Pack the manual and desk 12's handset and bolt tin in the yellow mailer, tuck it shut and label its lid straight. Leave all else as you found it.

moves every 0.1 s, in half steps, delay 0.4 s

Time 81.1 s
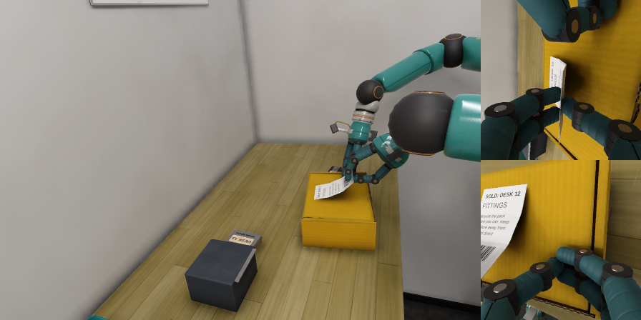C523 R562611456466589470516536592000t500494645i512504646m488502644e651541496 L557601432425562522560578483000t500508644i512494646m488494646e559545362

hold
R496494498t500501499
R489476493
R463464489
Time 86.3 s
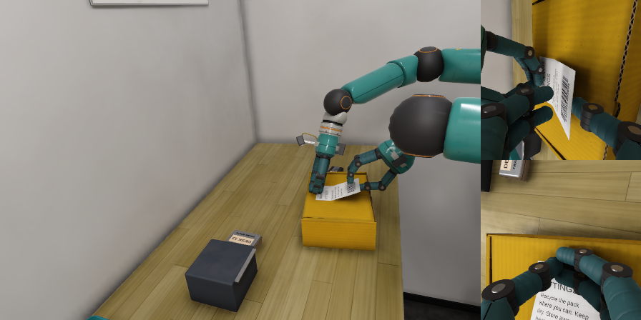C523 R535611439466589471516536592000t500493645i512503646m488500643e624545480 L559604432425563522560578483016t500517646i512484647m488485646e560546362

hold
hold
hold
hold
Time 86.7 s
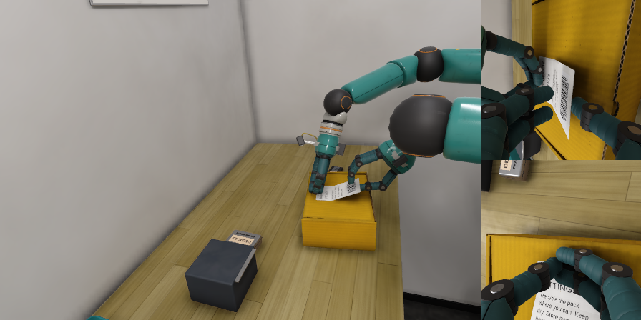C523 R535611439466589471516536592000t500493644i512503646m488500643e624545480 L560604432425563522560578483015t500517645i512484647m488485646e560546362

hold
L497502499
hold
hold
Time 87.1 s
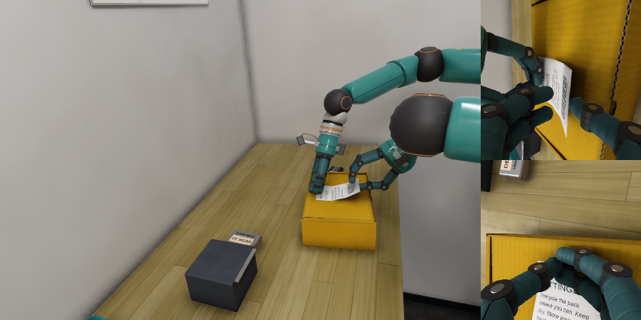C523 R535611439466589471516536592000t500493644i512503646m488501643e624545480 L560603432425563522560578483015t500517645i512484647m488485646e560546362

L498502501
hold
L500500500
Rt500501500 L511498496e507484508
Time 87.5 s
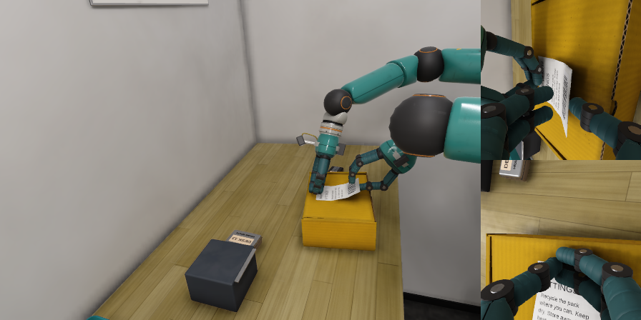C523 R535611439466589471516536592000t500493644i512503646m488501643e624545480 L560603431425563522560578483015t500517645i512484647m488485646e560546362

L522496489e507470508
L514496473498506497500e492472486
Rm500506503 L496494451495514491500
L479484426492522486500
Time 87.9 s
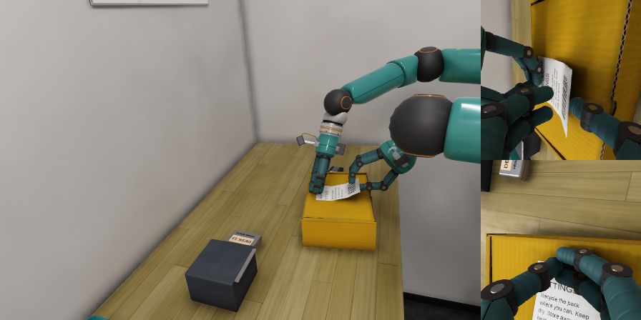C523 R535611439466589471516536592000t500493644i512503646m488501643e624545480 L561603431425563522560578483015t500517645i512484647m488485646e560545363

L474472409491528485500
L472460402490532483500e451462347
L472450405489532481500e467464336
L471446408490532483500
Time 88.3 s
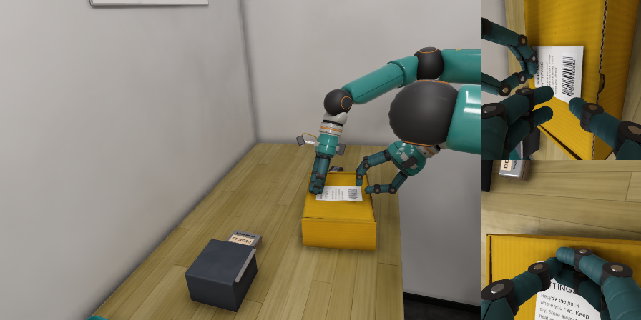C523 R535611439466589471516536592000t500493645i512503646m488500643e624546480 L561602421431568527562574474015t500517645i512484647m488485646e554538353

L473448411490530483500
L479458429492524486500
L484472454495516491500
L489486478495508496500
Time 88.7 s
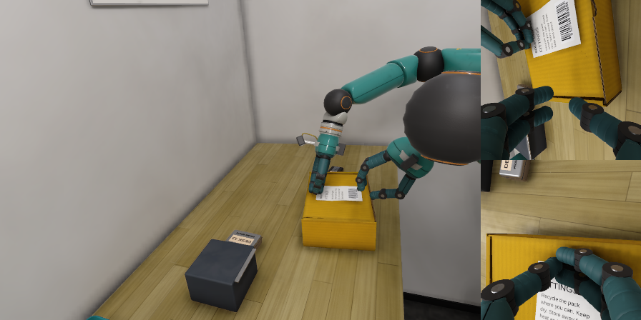C523 R535611439466589471516536592000t500493645i512503646m488501643e624545480 L556592400448578536562563453015t500517645i512484647m488485646e547530318

L494496494
L497500499
L498500501500500500500
L498500501
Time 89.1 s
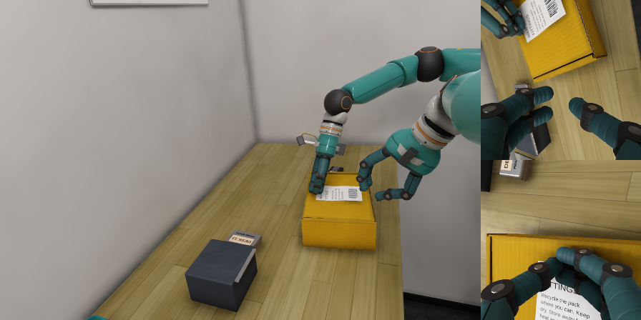C523 R535611439466589471516536592000t500493645i512503646m488501643e624545480 L554585389459583539559556443015t500517645i512484647m488485646e551525298

R502508499
R503500498
R510490497
R528486493
R541486487e528472520
